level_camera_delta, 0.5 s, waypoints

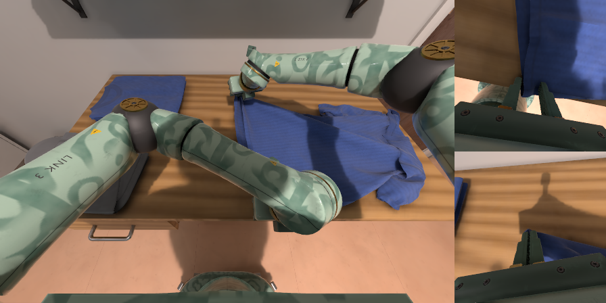R 47 373 538, -16 76 63, 97 0 25, 2. L 111 435 121, 0 98 19, 100 0 0, 32. Base. Head 0 54. Camera 1211, 0 81 58, 100 0 0

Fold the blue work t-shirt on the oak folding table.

R500500500500500500498 L505502501500500500480 B500500500 E500499
